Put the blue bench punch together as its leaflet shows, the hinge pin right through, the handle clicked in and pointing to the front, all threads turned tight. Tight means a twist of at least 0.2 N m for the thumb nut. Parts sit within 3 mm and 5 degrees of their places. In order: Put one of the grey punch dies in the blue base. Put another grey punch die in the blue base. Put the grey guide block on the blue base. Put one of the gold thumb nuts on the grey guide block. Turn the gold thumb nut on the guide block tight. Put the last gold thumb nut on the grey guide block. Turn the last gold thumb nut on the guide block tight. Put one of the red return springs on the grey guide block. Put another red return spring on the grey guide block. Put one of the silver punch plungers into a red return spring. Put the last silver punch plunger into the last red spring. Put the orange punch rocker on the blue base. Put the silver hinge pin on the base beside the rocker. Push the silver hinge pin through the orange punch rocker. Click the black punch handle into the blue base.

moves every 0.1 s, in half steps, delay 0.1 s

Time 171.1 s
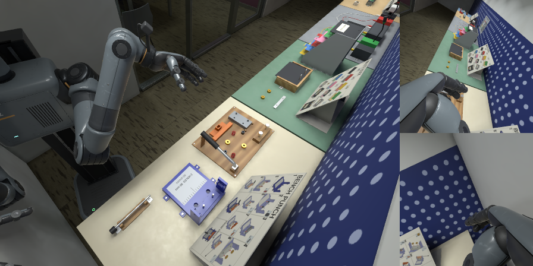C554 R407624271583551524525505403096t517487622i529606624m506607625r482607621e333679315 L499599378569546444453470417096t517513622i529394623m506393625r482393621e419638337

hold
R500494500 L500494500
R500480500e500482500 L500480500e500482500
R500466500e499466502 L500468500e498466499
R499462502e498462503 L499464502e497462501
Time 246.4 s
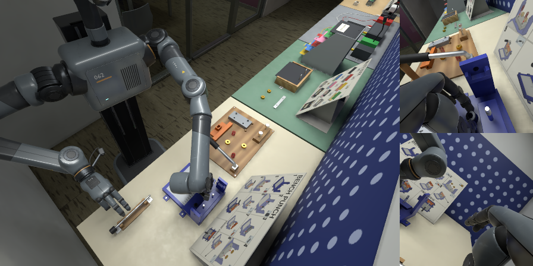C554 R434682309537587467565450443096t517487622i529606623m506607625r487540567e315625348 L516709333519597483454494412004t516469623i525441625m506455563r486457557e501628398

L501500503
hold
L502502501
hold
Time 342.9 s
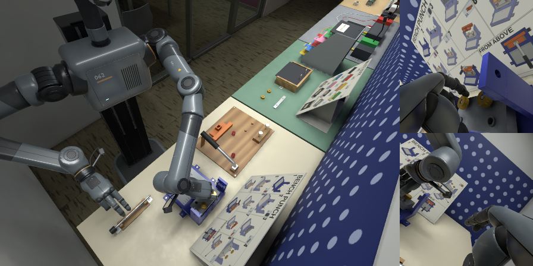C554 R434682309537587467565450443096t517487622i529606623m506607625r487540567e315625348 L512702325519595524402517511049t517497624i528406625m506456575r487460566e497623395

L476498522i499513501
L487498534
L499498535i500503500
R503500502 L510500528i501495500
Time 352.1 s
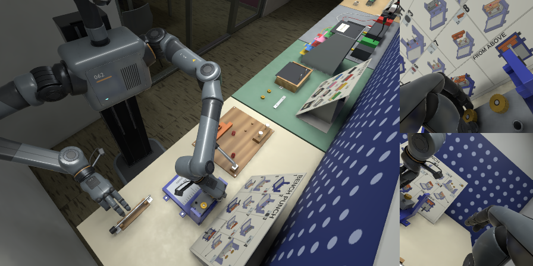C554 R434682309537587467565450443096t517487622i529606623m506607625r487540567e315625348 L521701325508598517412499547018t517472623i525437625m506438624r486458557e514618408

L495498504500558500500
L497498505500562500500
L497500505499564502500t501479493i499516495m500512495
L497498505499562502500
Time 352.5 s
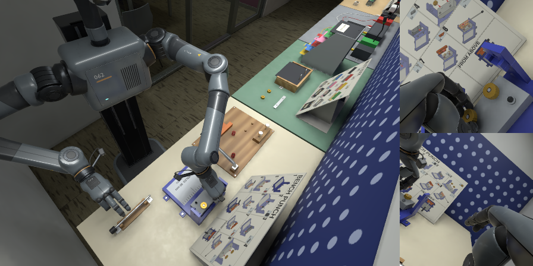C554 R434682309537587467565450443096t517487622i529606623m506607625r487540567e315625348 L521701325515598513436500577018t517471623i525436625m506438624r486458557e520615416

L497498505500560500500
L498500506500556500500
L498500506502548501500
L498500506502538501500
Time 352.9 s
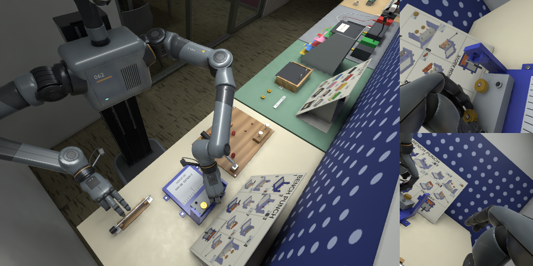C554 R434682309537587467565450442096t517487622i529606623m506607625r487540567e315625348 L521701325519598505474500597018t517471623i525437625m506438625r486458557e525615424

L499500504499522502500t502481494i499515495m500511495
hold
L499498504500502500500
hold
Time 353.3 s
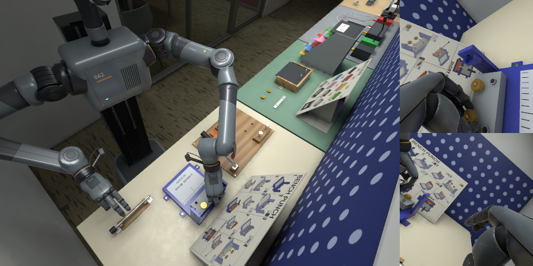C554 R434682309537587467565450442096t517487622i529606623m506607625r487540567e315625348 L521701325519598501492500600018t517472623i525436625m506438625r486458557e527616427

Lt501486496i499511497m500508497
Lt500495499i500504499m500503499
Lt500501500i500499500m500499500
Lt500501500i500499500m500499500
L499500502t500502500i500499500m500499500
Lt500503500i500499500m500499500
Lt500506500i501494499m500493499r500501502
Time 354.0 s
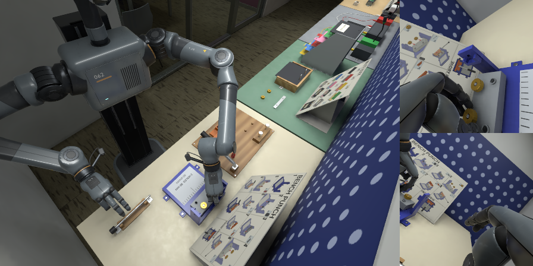C554 R434682309537587467565450443096t517487622i529606623m506607625r487540567e315625348 L521701325519598501493500600022t517473623i525433626m506435625r486458557e527616427

Lt500505500i501493499m500492499r500501505
Lt500502500i500495499r500501505
Li500499500m500498500r500501506
L500500500500496500500i500501500r500501505
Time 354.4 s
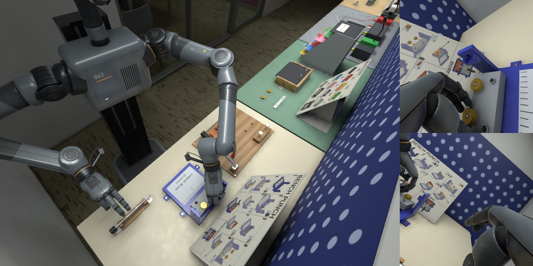C554 R434682309537587467565450443096t517487622i529606623m506607625r487540567e315625348 L521701325519598501493500600034t517478623i526427625m506427624r487459561e527616427

L500498500502480501500t500500501m500501500r500501504
L498496499502462501500i500501500
L499496497501446498500r500500501
L499496497499436497500r500500501
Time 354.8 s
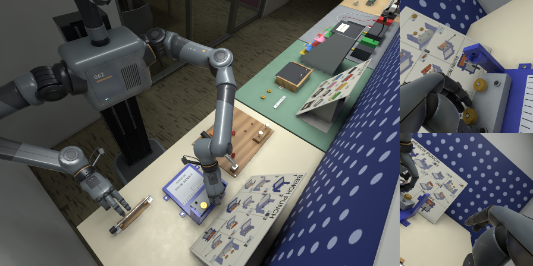C554 R434682309537587467565450443096t517487622i529606623m506607625r487540567e315625348 L521700325517598505478499598034t517478624i526428625m506428624r487460566e526615425

L498496496498430499500
L496498495500424500500
L501500496501424498500
L499502494501430498500
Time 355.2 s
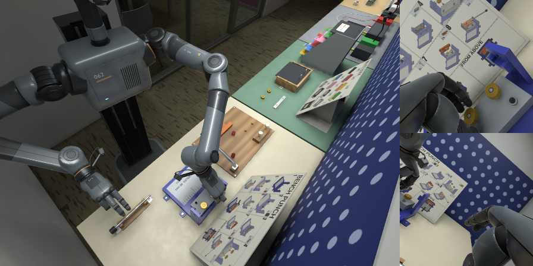C554 R434682309537587467565450443096t517487622i529606623m506607625r487540567e315625348 L521700325513598513433499574034t516478624i526428625m506428624r487460567e520615416

L501502498501440498500
L500502500500452500500
L500502500500472500500
hold
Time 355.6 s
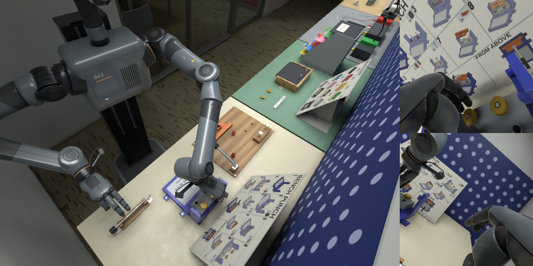C554 R434682309537587467565450442096t517487622i529606623m506607625r487540567e315625348 L521701325506598518406499535034t517478624i526428625m506428624r487460567e513618407

hold
hold
Lt500496500i500503500m500502500
Lt500494500i499509500m500508500
Lt500494500i500505500m500510500
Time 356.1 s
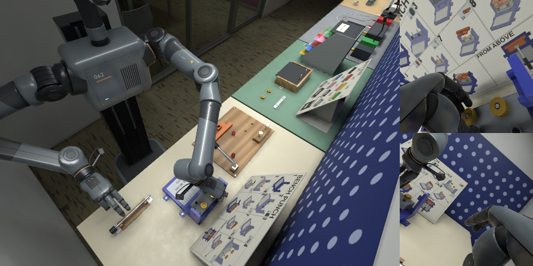C554 R434682309537587467565450443096t517487622i529606623m506607625r487540567e315625348 L521701325506598518406499534032t517477624i526429625m506429624r487460567e511619406

Lt500495500i499506500m500505500
Lt500495500i500500499m500499500
Lt501489497i499507498m500505498r500500499
Lt502478492i499513496m500512495r500500497
Lt503471488i499518495m500516493
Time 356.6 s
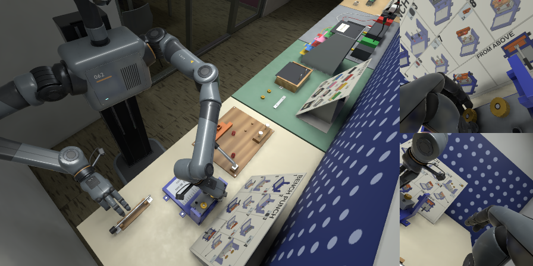C554 R434682309537587467565450443096t517487622i529606623m506607625r487540567e315625348 L521701325506598518406499534021t517471624i525433625m506434625r487460567e511618406

L502498501500502500500r500500497
L502498501500512500500t504471489m500515494r500500497
L502498501500526500500t504472489r500500497
L501498503500536500500t503473490i499515495m500513495r500500497
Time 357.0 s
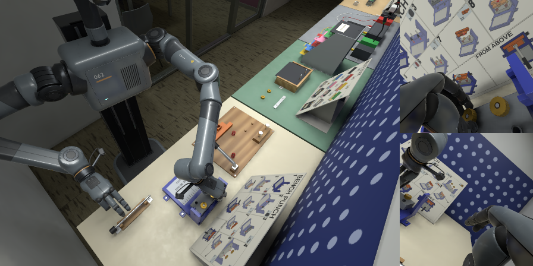C554 R434682309537587467565450442096t517487622i529606623m506607625r487540567e315625348 L521701325507598518407499538018t517470623i525435625m506437624r487460563e512618406

L499498502500542500500t502475491i499514496m500512495r500500497
L499498502500546500500t502478492i499513496m500510496
L499498502500546500500t502479493i499512496r500499498
L501500503500540500500t501481493i499511496m500509496r500499498
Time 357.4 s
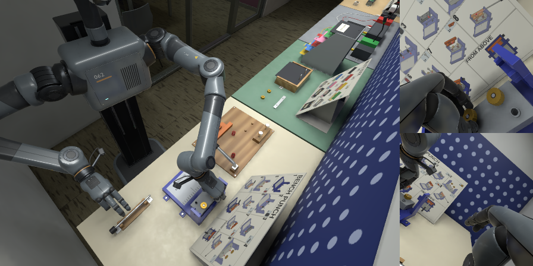C554 R434682309537587467565450443096t517487622i529606623m506607625r487540567e315625348 L521701325512598515423500564018t517470624i525435625m506437625r487460559e518616412

L501500503500532500500t501482494i499511497
L501498503500518500500m500508496r500499499
Lt501479493i499512496m500509496
Lt501478493i499513496m500510496r500498499
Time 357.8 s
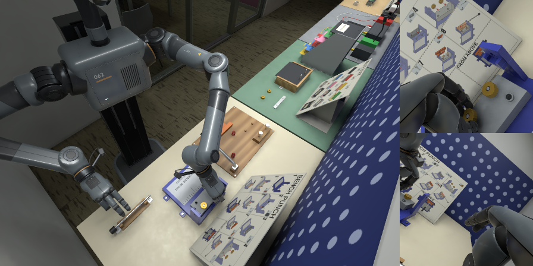C554 R434682309537587467565450443096t517487622i529606623m506607625r487540567e315625348 L521701325515598512439500579018t518471623i525435625m506437624r487459557e521614417

L500498500
Lt501477492i499513496m500511495
hold
Lt501478492
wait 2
L500498500500508500500
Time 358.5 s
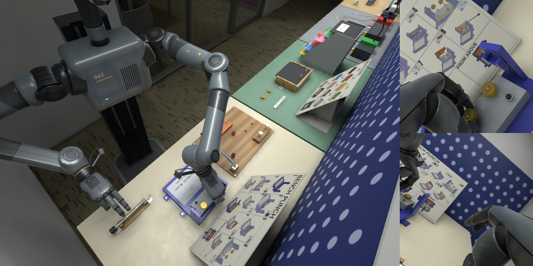C554 R434682309537587467565450443096t517487622i529606623m506607625r487540567e315625348 L521701325515598512440500580018t517470623i525435625m506437624r486457556e521614417

L501498503500520500500
L501498503500532500500
L501498503500542500500
L501498503500546500500
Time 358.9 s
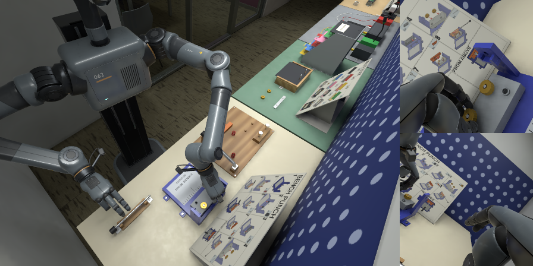C554 R434682309537587467565450443096t517487622i529606623m506607625r487540567e315625348 L521701325517598509454500589018t517470623i525435625m506437624r486457556e523614419

L501498503500546500500
L501498503499542502500
L501498503499536502500
L499498502500526500500t500477492i499514495
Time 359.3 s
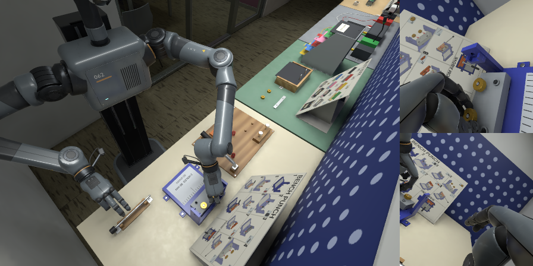C554 R434682309537587467565450443096t517487622i529606623m506607625r487540567e315625348 L521701325519598504481500598018t518470623i525435625m506437624r486457556e526614425

hold
hold
hold
Lt499476491i499515495m500511495
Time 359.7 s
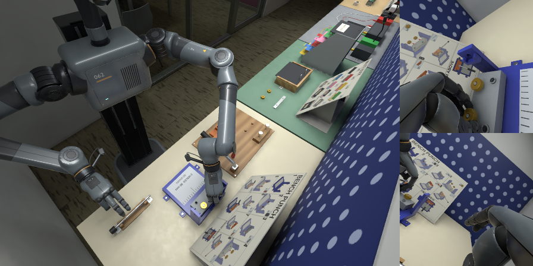C554 R434682309537587467565450443096t517487622i529606623m506607625r487540567e315625348 L521701325519598502492500600017t518470623i525435625m506437624r486457556e527615427

hold
L499496502
hold
hold
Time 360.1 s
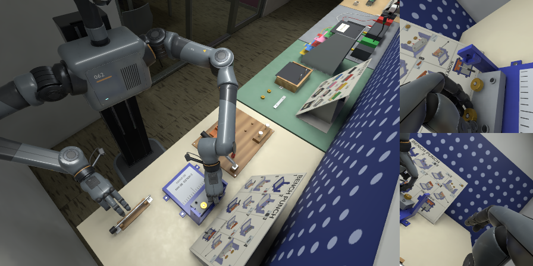C554 R434682309537587467565450443096t517487622i529606623m506607625r487540567e315625348 L521701325519598502493500600018t517470623i525435625m506437624r486457556e527615427

Lt500483495i499511497m500508497
Lt500495499i500503499m500503499
Lt500501500i500499500m500499500
Lt500501500i500499500m500499500
Lt500501500i500498500m500498500
Lt500502500i500498500m500498500
Lt500506500i501495500m500494500r500501502
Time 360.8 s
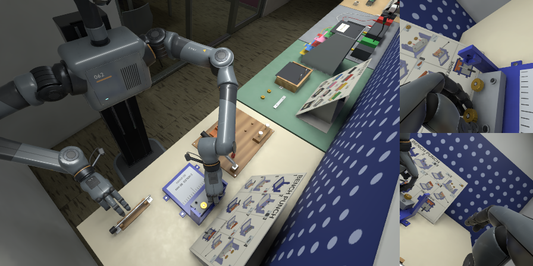C554 R434682309537587467565450443096t517487622i529606623m506607625r487540567e315625348 L521700325519598502493500600023t517472624i525432625m506434625r486457556e527615427

Lr500502506
Li500498500r500503506
Lr500502507
L500500500500496500500r500501505
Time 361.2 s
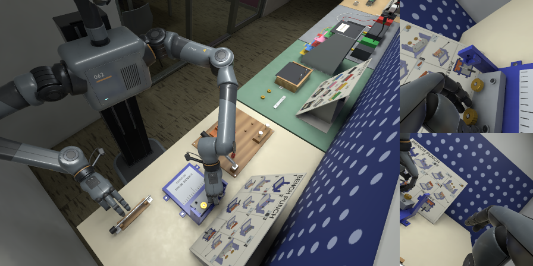C554 R434682309537587467565450443096t517487622i529606623m506607625r487540567e315625348 L521700325519598502493500600033t517478624i526428625m506429625r487459561e527615427

L498498499500480500500
L498498499502460501500
L499496497500444500500r500500501
L499496497500434500500
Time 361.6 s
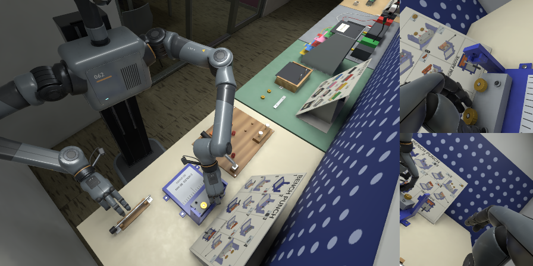C554 R434682309537587467565450443096t517487622i529606623m506607625r487540567e315625348 L521700325518598506473499596033t517478624i526428625m506429625r487460566e526614425

L498498496500428500500
L502500497501424498500
L502500497501426498500
L501502498501432498500
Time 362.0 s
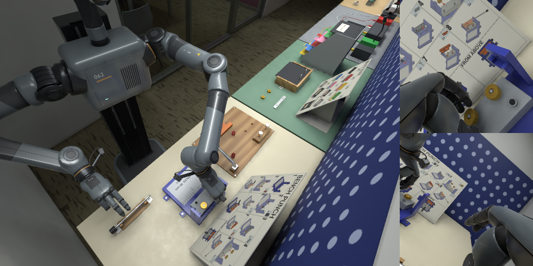C554 R434682309537587467565450443096t517487622i529606623m506607625r487540567e315625348 L521700325512598514427499569033t517478624i526428625m506429625r487460567e520614415

L500502500501442498500
L500502500501454498500
L500502500501474498500
hold
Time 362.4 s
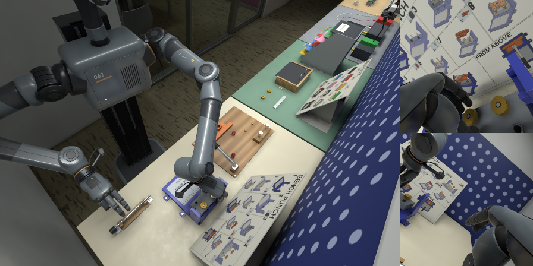C554 R434682309537587467565450443096t517487622i529606623m506607625r487540567e315625348 L521700325506598518407499535033t517478624i526428625m506429625r487460567e512617407

hold
L500500500500500500500
Li500502500m500502500
Lt500494500i499506500m500506500
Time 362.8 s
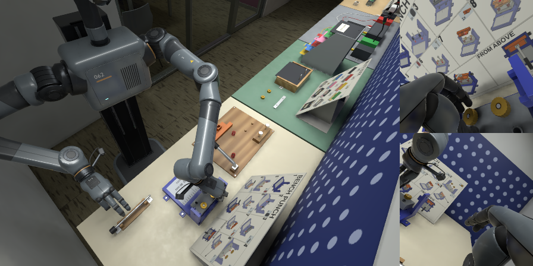C554 R434682309537587467565450443096t517487622i529606623m506607625r487540567e315625348 L521700325506598519406500534033t517478624i526428625m506429625r487460567e511618406

Lt500490500
Lt500495500i499506500m500506500
Lt500496500i500502500m500506500
Lt500494498i500506498m500504498
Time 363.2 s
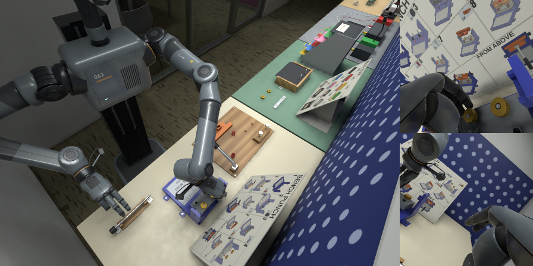C554 R434682309537587467565450443096t517487622i529606623m506607625r487540567e315625348 L521700325506598519406500534022t517472624i525433625m506434625r487460567e511618405

Lt502482494i499511496m500509495r500500498
Lt503474490i499515495m500512494r500500497
Lt502479493i499511497m500509496
L499498502500508500500t502479493i499512497m500510496r500500497
L500500500500520500500r500500497
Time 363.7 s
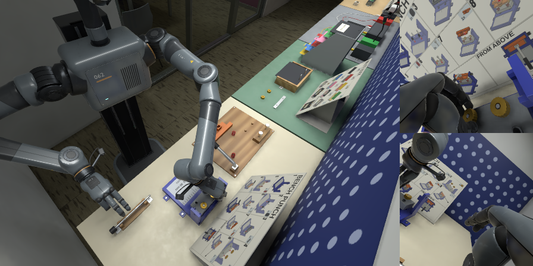C554 R434682309537587467565450443096t517487622i529606623m506607625r487540567e315625348 L521701325506598519406500534018t517470623i525435624m506436624r487460564e511618405

L499500502499532502500r500500497
L499500502499540502500
L499502502500544500500t502477492i499514496m500510496r500500497
L499500502500546500500t502474490i499515495m500511495
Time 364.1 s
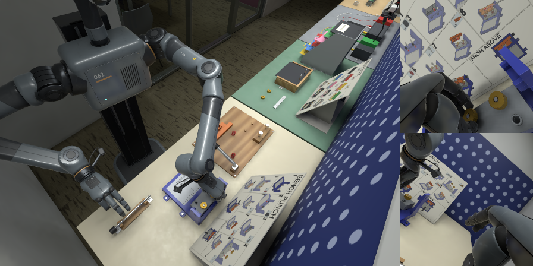C554 R434682309537587467565450443096t517487622i529606623m506607625r487540567e315625348 L521701325509598517413500550018t518470623i525435625m506437624r487460561e516616410

L499500502500542500500t502472489i499517494m500512495r500499498
L499500502500536500500t501473489r500499498
L498500499500526500500
Lt499474490i499517494m500511495r500499499
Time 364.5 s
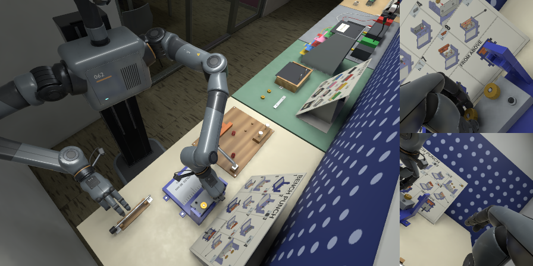C554 R434682309537587467565450443096t517487622i529606623m506607625r487540567e315625348 L521701325514598513433500574017t520469623i525435625m506438624r487459558e520614416

L498500499
Lt498476491i499516495m500510496r500498499
Lt498478492i499515495m500509496
Lt498489497i499507498m500504498r500499500
Lt501500500i500499500m500501500r500501501
Lt500501500m500499500
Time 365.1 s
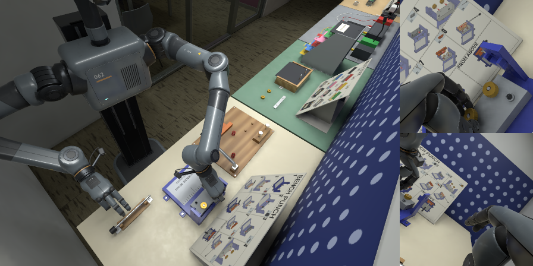C554 R434682309537587467565450443096t517487622i529606623m506607625r487540567e315625348 L521700325515598512439500579017t520470623i525434625m506438624r486457556e521614417

Lt500502500i500499500m500499500
Lt499502500i500498500m500498500
Lt499503500i500497500m500497500
Lt498506500i500495500m500493500r500501504
Lt498505500i500497499m500492499r500502506
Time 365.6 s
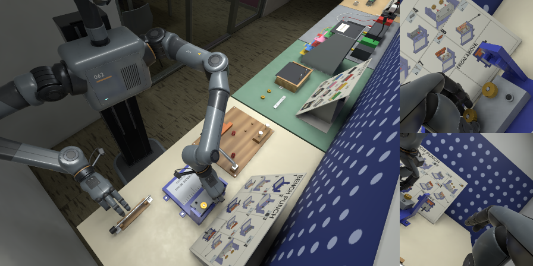C554 R434682309537587467565450443096t517487622i529606623m506607625r487540567e315625348 L521701325515598512439500580025t520474623i526431625m506433625r487458557e521614417

Lt498503500m500495499r500502506
Lt498502500m500499500r500500505
L502498501500492500500t497502500r500500504
L502496501500480500500t497503501
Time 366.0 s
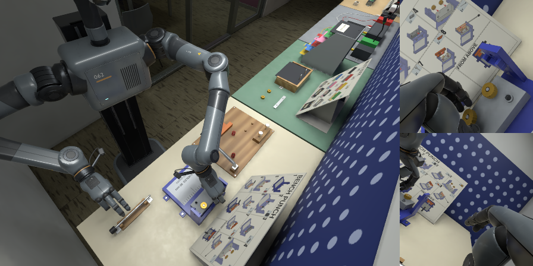C554 R434682309537587467565450442096t517487622i529606623m506607625r487540567e315625348 L521700325515598512439500579032t518476623i526428624m506428624r487460565e521614417

L501496498500472500500
L499498497500466500500t500501500
L499502497500464500500t501499500
L500504500500466500500
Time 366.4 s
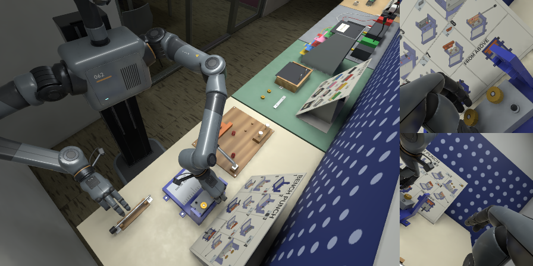C554 R434682309537587467565450443096t517487622i529606623m506607625r487540567e315625348 L521700325512598515423500564034t516479624i526428624m506428624r487460566e518615413

L500504500500478500500
hold
L502500501500498500500
L502500501
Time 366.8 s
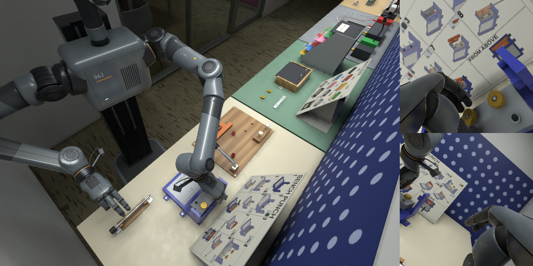C554 R434682309537587467565450443096t517487622i529606623m506607625r487540567e315625348 L521701325510598516415499553034t517478624i526428624m506428624r487460566e515616410

hold
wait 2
L500502500
hold
hold
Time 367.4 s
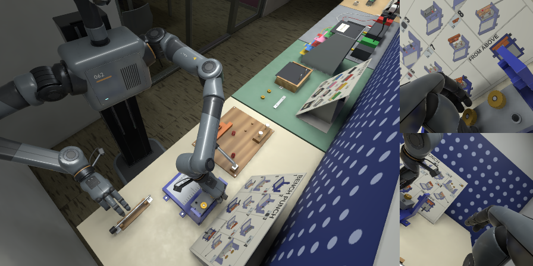C554 R434682309537587467565450443096t517487622i529606623m506607625r487540567e315625348 L521701325509598516415499553033t517478624i526428624m506428624r487460566e515616410

Lt500499500i500499500
Lt500495500i500505500m500506500
Li499511500m500511500
Lt500495500i499510500m500507500
Lt500495500i500504500m500505500
L500500500t500499500i500501500m500501500
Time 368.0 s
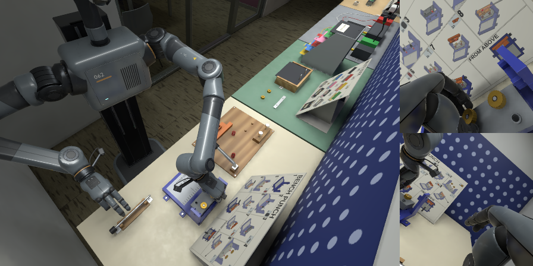C554 R434682309537587467565450443096t517487622i529606623m506607625r487540567e315625348 L521701325510598516415500553022t517474624i525435625m506435625r487460566e515616410

Lt501487496i499507498m500507497r500500499
Lt503476492i499513496m500512495r500500497
Lt503478492i499512496m500511495
L499500502500508500500t503479493i499513496m500511495r500500497
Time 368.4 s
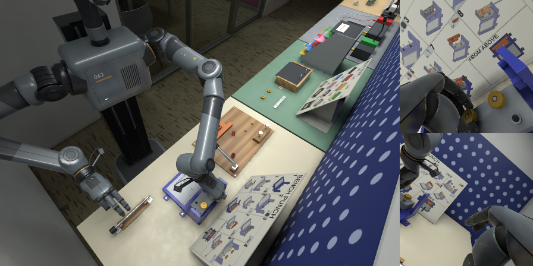C554 R434682309537587467565450443096t517487622i529606623m506607625r487540567e315625348 L521701325509598516415499553019t516471623i525436625m506437624r487460565e515616409

L499498502501520498500t503476492i499514496m500513495r500500497e515500517
L499498502501532498500t504473490i499515495m500514494r500500497
L499498502500540500500t503475491m500513495r500500497
L499498502500544500500t501480494i499512496m500510496r500500497
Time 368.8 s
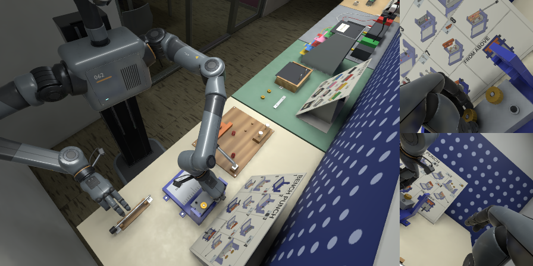C554 R434682309537587467565450443096t517487622i529606623m506607625r487540567e315625348 L521701325513598515426500567018t518471623i525436625m506438624r487460561e518616412

L499498502500546500500t500479493i499513496
L499498502500544500500t499477492i499514495m500510495r500499498
L499498502499538502500t498475491i499515495m500510495
L497498501499526502500t497477492m500509496r500499499
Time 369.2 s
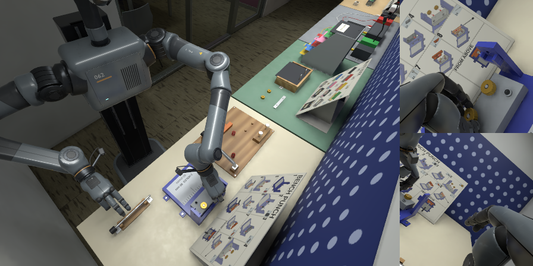C554 R434682309537587467565450443096t517487622i529606623m506607625r487540567e315625348 L522701325517598510447500585017t521471623i525435625m506439624r487460558e522615419

Lt496477492m500508496r500499499
hold
Lt501479493m500506497r500499499
Lt501481494i499515495m500505497r500499499
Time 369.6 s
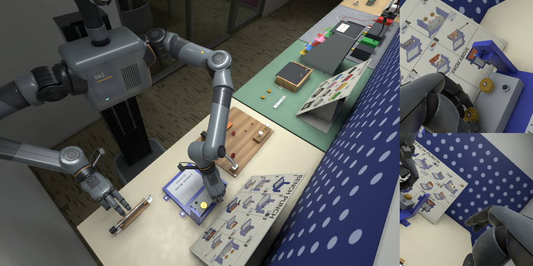C554 R434682309537587467565450443096t517487622i529606623m506607625r487540567e315625348 L522701325517598508457500590016t516470623i525434625m506441624r487458557e524615422

Lt501491498i499507498m500502499
Lt501500500i500499500m500500499r500501501
Lt500501500m500499500r500501501
Lt500501500i500498500m500499500
Lt500502500i500498500m500498500
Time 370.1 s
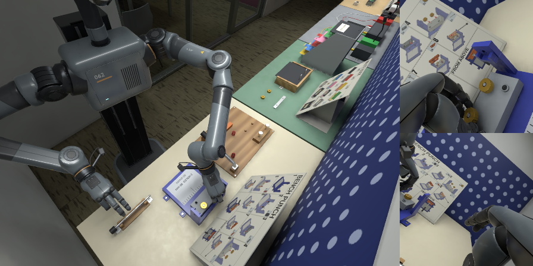C554 R434682309537587467565450443096t517487622i529606623m506607625r487540567e315625348 L522701325517598508457500590020t516472623i525432625m506439624r487458557e524615421

Lt500503500i500497500m500497500
Lt500508500i501494500m500489500r500501504
Li500496499m500488499r500501505
Lt501507500r500501506
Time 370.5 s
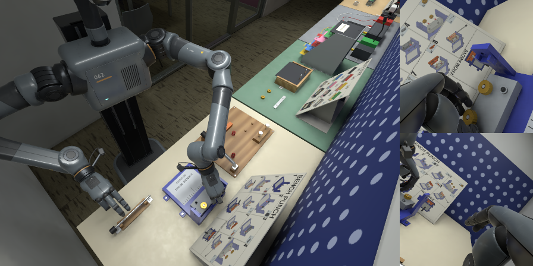C554 R434682309537587467565450442096t517487622i529606623m506607625r487540567e315625348 L521700325517598508458500591030t516476623i526428625m506431624r487459559e524615421

L501502503t501507501m500498501r500500505
L502502504t501507501m500501501r500500504
Lt501508501r500500503
L499490504t501509501
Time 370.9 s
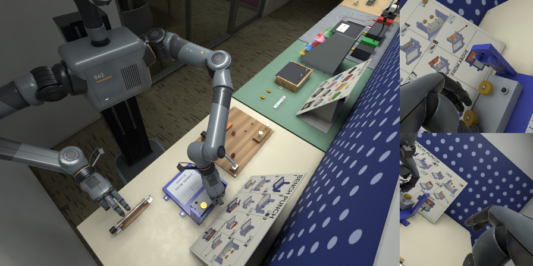C554 R434682309537587467565450442096t517487622i529606623m506607625r487540567e315625348 L521700324517598508458500591034t517477623i526427624m506426625r487460565e524614421

L499472504
L501470503t500503501
L500484500t500496500
hold
